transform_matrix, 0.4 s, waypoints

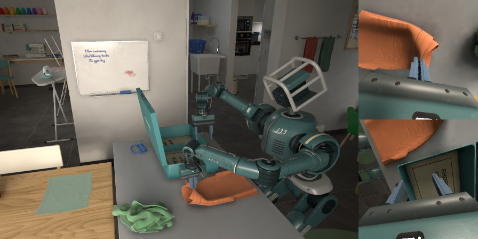R 421 -162 974, 1 17 -98, 100 -2 1, 70. L 551 71 854, -10 -14 -99, 99 0 -10, 4. Base. Camera 861 990 1550, -24 -90 -36, -97 26 0
right matrix: 0.019 1.000 0.010 0.421 0.985 -0.020 0.174 -0.162 0.174 0.007 -0.985 0.974; gripper: 0.070
left matrix: -0.019 0.995 -0.102 0.551 0.991 0.005 -0.135 0.071 -0.134 -0.103 -0.986 0.854; gripper: 0.004
base: 0.000 0.000 0.000

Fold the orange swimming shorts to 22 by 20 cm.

left matrix: -0.017 0.996 -0.089 0.546 0.991 0.005 -0.130 0.071 -0.129 -0.090 -0.988 0.866; gripper: 0.003
